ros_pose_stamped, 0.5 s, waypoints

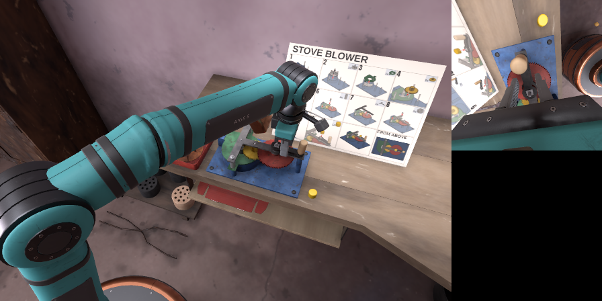R 741 -133 911, 0 0 -100, -96 -29 0, 34. Camera 235 -382 1583, 45 44 -77, 63 -78 -7
pose: {position: {x: 0.7411, y: -0.1329, z: 0.9107}, orientation: {x: 0.803, y: -0.596, z: 0.000, w: 0.002}}
gripper: {position: 0.0339}

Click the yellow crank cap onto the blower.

pose: {position: {x: 0.7323, y: -0.1354, z: 0.9335}, orientation: {x: 0.803, y: -0.596, z: -0.002, w: 0.002}}
